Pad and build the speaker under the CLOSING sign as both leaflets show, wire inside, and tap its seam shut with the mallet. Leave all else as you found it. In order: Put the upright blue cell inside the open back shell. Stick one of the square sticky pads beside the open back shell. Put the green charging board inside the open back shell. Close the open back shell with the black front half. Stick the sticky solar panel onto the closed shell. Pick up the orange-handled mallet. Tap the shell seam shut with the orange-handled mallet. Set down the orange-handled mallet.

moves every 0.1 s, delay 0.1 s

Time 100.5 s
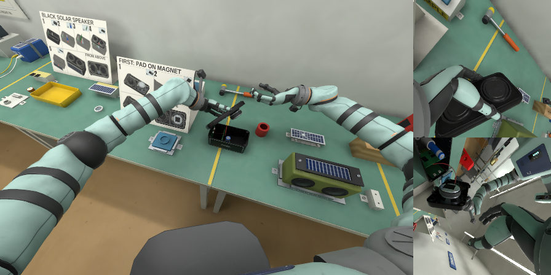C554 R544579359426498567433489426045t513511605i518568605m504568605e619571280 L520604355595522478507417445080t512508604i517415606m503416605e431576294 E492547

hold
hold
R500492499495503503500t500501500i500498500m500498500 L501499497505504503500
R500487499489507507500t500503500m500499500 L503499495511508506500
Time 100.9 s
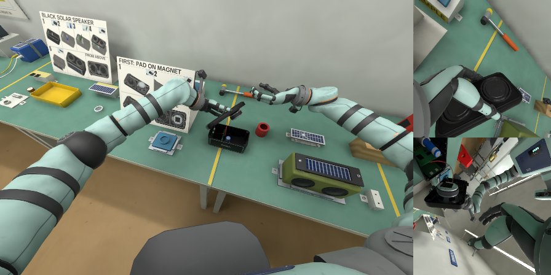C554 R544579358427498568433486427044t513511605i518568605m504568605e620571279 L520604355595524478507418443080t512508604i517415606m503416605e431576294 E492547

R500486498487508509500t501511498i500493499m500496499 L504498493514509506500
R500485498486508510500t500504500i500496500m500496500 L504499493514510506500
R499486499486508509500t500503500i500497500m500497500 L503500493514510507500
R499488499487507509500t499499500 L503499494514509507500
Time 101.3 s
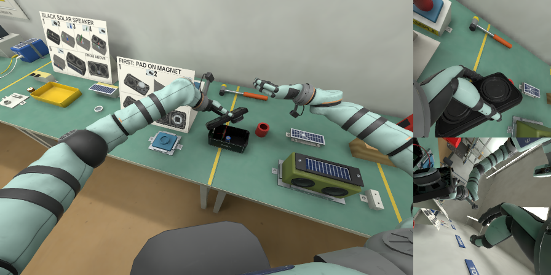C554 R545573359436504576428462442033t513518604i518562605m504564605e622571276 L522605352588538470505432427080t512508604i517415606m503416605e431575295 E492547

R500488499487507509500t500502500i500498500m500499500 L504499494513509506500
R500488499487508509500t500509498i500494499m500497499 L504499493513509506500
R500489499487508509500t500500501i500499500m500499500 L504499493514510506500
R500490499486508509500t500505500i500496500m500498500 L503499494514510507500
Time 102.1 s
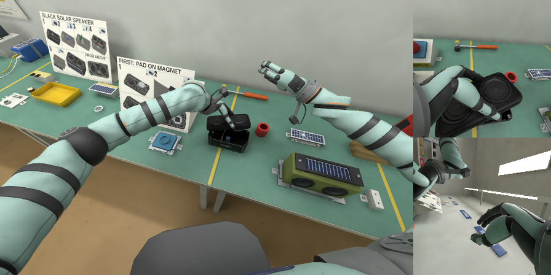C554 R546566360452524584434426483025t513522604i517558605m504560605e625573269 L526607348568567470491468406080t512508604i517415606m503416605e432574295 E492547

R499493499487508509500t500503500i500497500m500499500 L503499494513510507500
R500493499487508509500t499497501i500501500m500499500 L503500494513510507500
R501494500487508509500i500501500m500499500 L503500494513509506500
R500494500487508509500 L502501494513508506500
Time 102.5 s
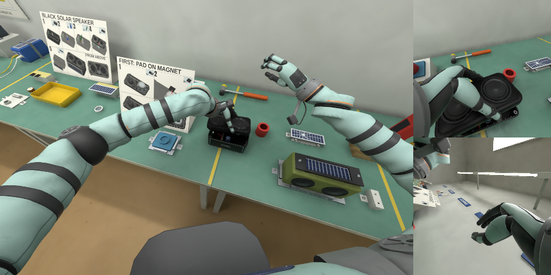C554 R547564360458535584445417507020t513524604i517555605m504558605e624578267 L527608346556580477479487403080t512508604i517415606m503416605e433573296 E492547

R500494500486508509500 L504505493510507505500
R500495500486508509500 L505510491506504503500
R500496500487508509500 L503513493
R500497500487508509500 L500512497
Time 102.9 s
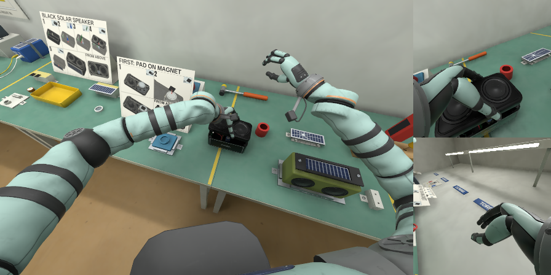C554 R547563361462548579459414532021t513523604i517556605m504557605e619586267 L529612344549586483471498404080t512508604i517415606m503416605e433575295 E492547

R500498500488507508500 L499508499
R500499499491506506500 L499504499
R500499499494504504500 L499501498
R499499499496502502500 L499499498500501500500
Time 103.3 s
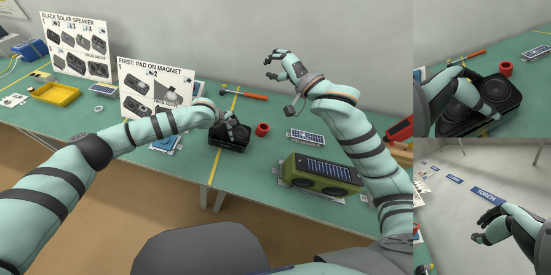C554 R548563361463556574473417549021t513523604i517556605m504557605e614593269 L529616343549586483471497404080t512508604i517415606m503416605e434578294 E492547

hold
hold
L499500500499500497500
L498502500497500493500
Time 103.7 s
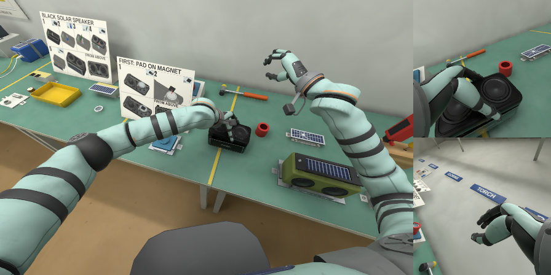C554 R548564361464557573474418551021t513523604i517556605m504557605e613593270 L529617343549585482470497405080t512508604i517415606m503416605e434578294 E492547

L497503500497500493500
L497503500498500494500
L498502500
L499502499
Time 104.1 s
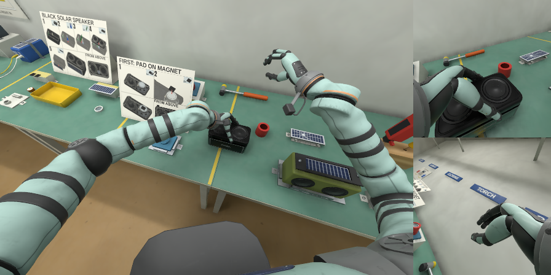C554 R548564361464557573474418551021t513523604i517556605m504557605e613593270 L529619344557580479470496405080t512508604i517415606m503416605e433581292 E492547

hold
L499500498
L499500499t503466502i499513502m501515500
L499499499
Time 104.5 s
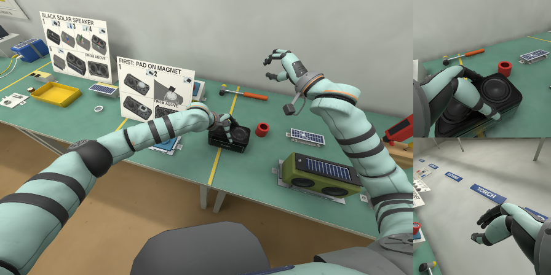C554 R548564361464557573474418551021t513523604i517556605m504557605e613593270 L528620344557580479470496405080t512508604i517415606m503416605e433582292 E492547

hold
hold
hold
L499499499t501455500i499519503m501518500
L499502499t501451498i499522503m501519499
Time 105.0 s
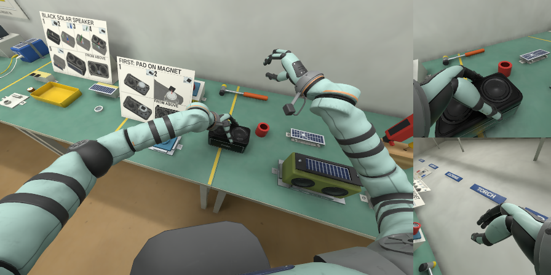C554 R548564361464557573474418551021t513523604i517556605m504557605e613593270 L529620344557580479470496405080t514508604i517415606m503416606e433582292 E492547

L499504498
L499506498
L500506499
Lt498451498
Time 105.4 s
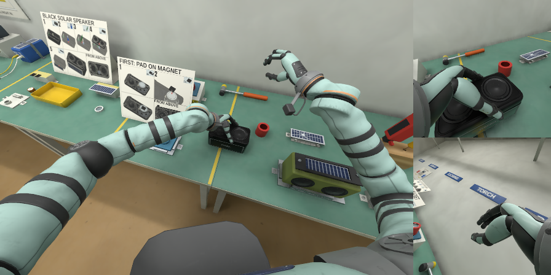C554 R548564362464557573474418551021t513523604i517556605m504557605e613593270 L528621345557579479470497405080t516508604i518416606m504417606e433582292 E492547

hold
hold
L500506498t496450498
L500508498
L500510498t499452498i498528502m500517499
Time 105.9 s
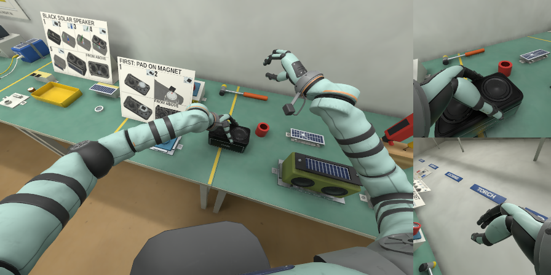C554 R548564362464557573474418551021t513523604i517556605m504557605e613593271 L529621345557579479470497405080t516508604i518416606m504417606e433582292 E492547

L500509498
L500510498
hold
L501511498
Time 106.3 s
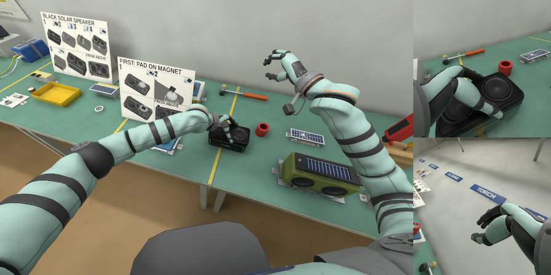C554 R548564362464557573474418551021t513523604i517556605m504557605e613593271 L528622345558579479469497405080t518509604i519416606m504417605e433583292 E492547

hold
hold
hold
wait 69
R510503500500502501500 L500509497
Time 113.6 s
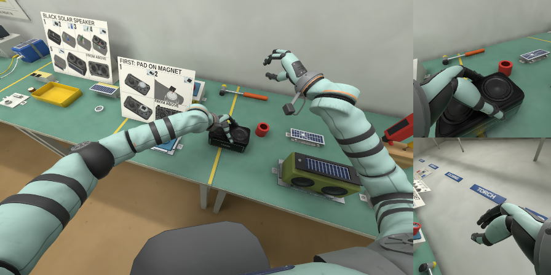C554 R548563362464557573474418551021t513523604i517556605m504557605e614593271 L529622345558579479469498405080t518509604i519417606m504418605e434583293 E492547

R520506499500503502500 L499508498
R528509498500504503500 L498506498
R533510496500505503500 L497504498t498463502i498520503m500512500
R533510495501504502500 L497504499t499488503i499507502m500504500
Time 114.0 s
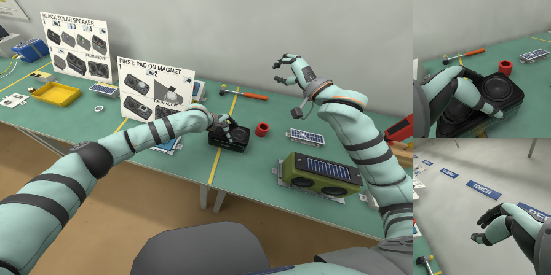C554 R558567361465556575480417553021t513523604i517556605m504557605e615594264 L528621345557579479469497405079t518509604i519417606m504418605e433583292 E492547

R529508493501503501500 Lt500501500i500499500m500499500
R526507492501503501500 Lt500501500i500498500
R524506492501503501500 Lt499501499i499498499m499498500
R523505491 L499501498t498501499i499498499m500498500
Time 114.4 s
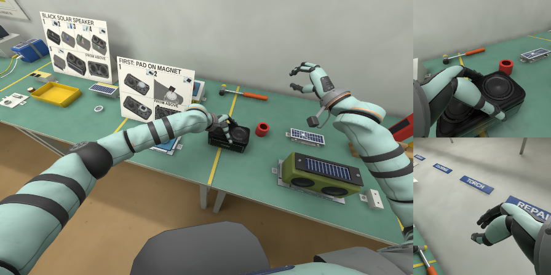C554 R571571358468554577484416552021t513523604i517556605m504557605e620593253 L527622345557579479469497405081t520512603i521414605m504416605e432583292 E492547

R521504490 L499500498t497505497i498494497m500493499
R519503490501501499500 Lt495511493i497486492m500485494
R518503489 L499498498i497484489m499487494
R516503489 L499492499t496505497i498486489
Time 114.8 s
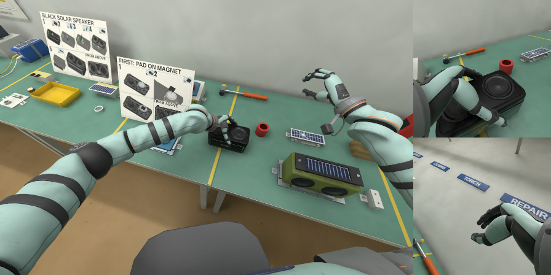C554 R581573354469554578485416552021t513523604i517556605m504557605e625588243 L527622344557580479470497405081t516520598i518406602m504405602e432583292 E492547

R515502489 L499485499t498500500i500496496
R515501489500499499500 L499476499i500501501
R514501488500498498500 L499468499t499500500i501500501m500502501
R512501488 L493464502501499497500t499497502i500504503
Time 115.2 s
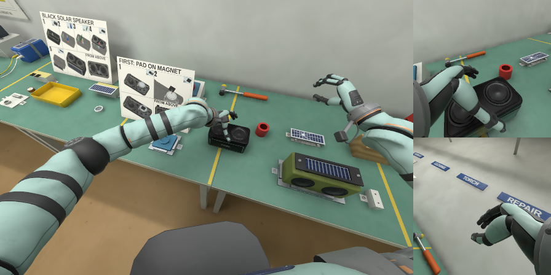C554 R588574349469554578483416551021t513523604i517556605m504557605e629580236 L527614345557580479470497405081t513521597i517399597m503400599e431580293 E492547

R511501488500498499500 L484464505504497494500t500496502i500502501
R510500487500497498500 L471470508507495492500t500484506i500510504m500505501
R508500487500497498500 L460478510510493490500t500497501i500504503m500504503
R507499488499497499500 L454484510512492491500t500495503i500507505m500509505
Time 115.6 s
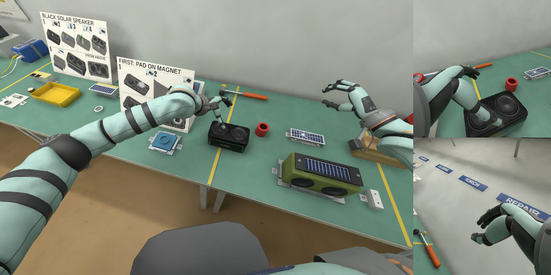C554 R593575344467555577480416551021t513523604i517556605m504557605e632569230 L518600348565575489476507403081t513513601i518405600m503404601e422577293 E492547

R506499488499497499500 L451487509512491493500t500497502i500508505m500510504
R505500489499497499500 L450491507512490495500i500513504m500511502
R504500491499497499500 L449494505512490497500t500494502i500513502m500510500
R502499494499498499500 L448496502512490499500t500492501i500506500m500505500
